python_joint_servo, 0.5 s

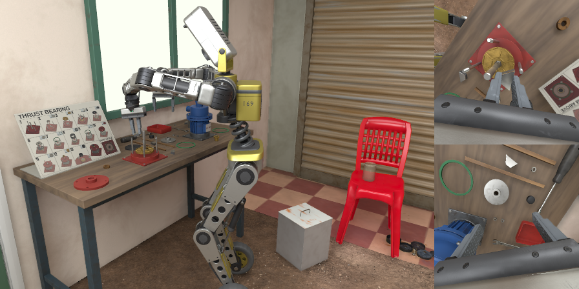R joints 96 68 -91 106 -87 94 -52, 420 -330 179, 0 0 -100, 100 0 0, 94. L joints 104 3 -115 69 -64 81 -31, 473 9 137, -12 9 -99, 99 0 -12, 20. Torso joints 402. Base. Camera -70 1580 591, 9 -95 -31, -100 -9 0
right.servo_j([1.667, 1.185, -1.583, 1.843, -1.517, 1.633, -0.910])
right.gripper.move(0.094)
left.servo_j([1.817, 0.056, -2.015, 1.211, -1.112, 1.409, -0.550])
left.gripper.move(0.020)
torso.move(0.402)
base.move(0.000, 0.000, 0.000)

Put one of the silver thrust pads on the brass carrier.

left.servo_j([1.762, 0.052, -2.041, 1.214, -1.149, 1.355, -0.539])
left.gripper.move(0.009)
